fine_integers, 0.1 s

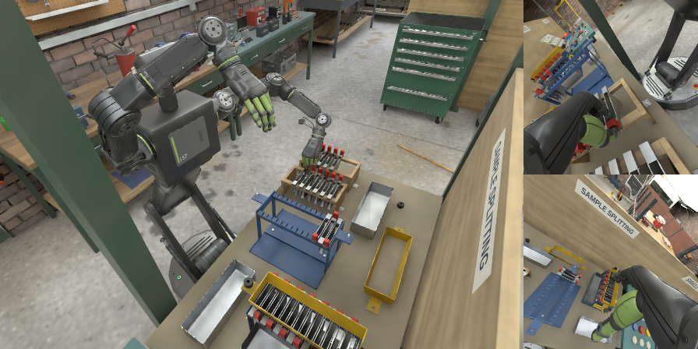R 427 9 624, 0 0 -100, 100 0 0, 96, tips 15 -12 123, 21 106 124, 4 106 125, -13 107 122, -28 104 102. L 346 443 125, 1 0 -100, -10 99 0, 1, tips 15 -35 124, 16 -60 126, 6 -44 69, -10 -40 61, -21 -39 55. Base. Camera 892 -489 1024, -50 55 -67, 77 64 -5
42721,916,62444,22218,22206,-30,9600,1498,-1203,12307,2110,10564,12424,396,10632,12533,-1253,10667,12163,-2814,10436,10223,34635,44302,12465,-1635,31307,-66,132,1498,-3539,12438,1556,-5951,12563,648,-4390,6932,-953,-4013,6148,-2053,-3929,5547,0,0,0

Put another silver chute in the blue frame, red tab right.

42716,930,62449,22227,22214,-20,9600,1492,-1200,12307,2112,10562,12425,393,10631,12533,-1256,10666,12164,-2816,10434,10224,34694,44269,13172,-1636,31307,-63,0,1596,-4631,12105,1687,-4910,12240,645,-4382,6736,-959,-4019,5977,-2028,-3912,5448,7,-18,-2
